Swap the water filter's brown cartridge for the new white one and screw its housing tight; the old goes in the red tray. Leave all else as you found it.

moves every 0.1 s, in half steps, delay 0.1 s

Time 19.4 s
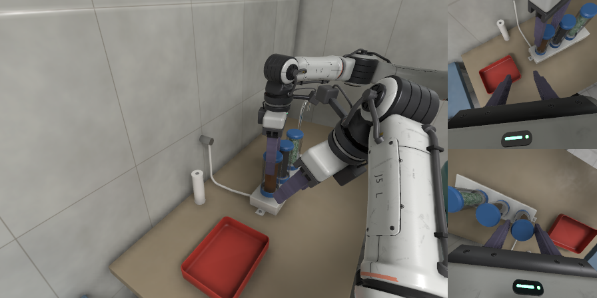C532 R529600394500600500449500414066e593544432 L529586350471587541582500557060e533568261

R500500500500606500500
R500500500500606500500
R500500500500606500500
R500498500500606500500
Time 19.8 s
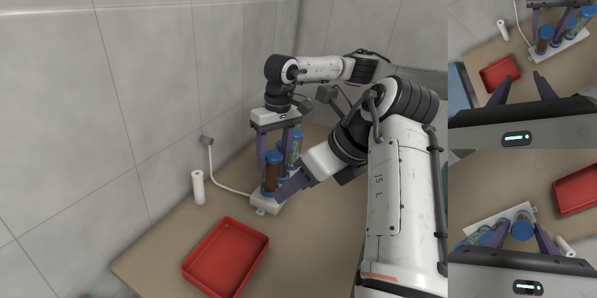C532 R529600394500600500402500478066e593543432 L529586350471587541582500557060e533568261

R500498500500606500500
R500500500500606500500
R500500500500606500500
R500500500500606500500
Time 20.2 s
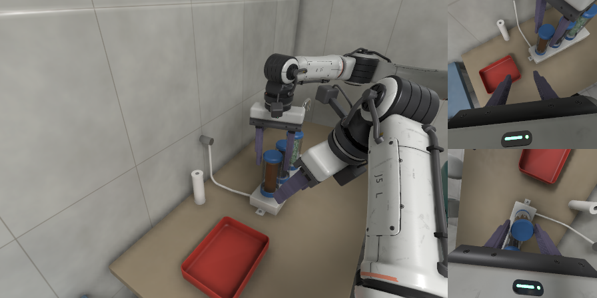C532 R529600394500600500417500556066e593543432 L529586350471587541582500557060e533568261

R500500500500606500500
R500500500500606500500
R498500501500606500500e501508502
R498500501501606502500
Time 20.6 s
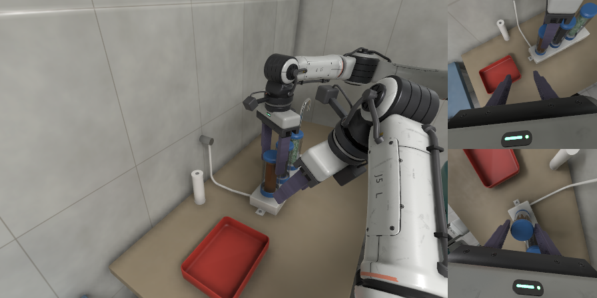C532 R529600394500600500483500599066e593543432 L529586350471587541582500557060e533567261

R500502500500606500500
R502502499500606500500
R500500500500606500500
R500498500500604500500
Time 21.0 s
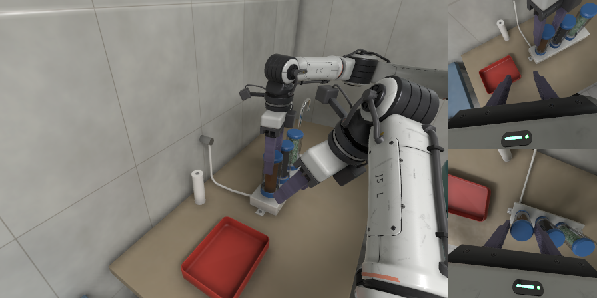C532 R529600394500600500560500580066e593544432 L529586350471587541582500557060e533567261

R500500500500606500500
R500500500500606500500
R500500500500606500500
R500500500500606500500
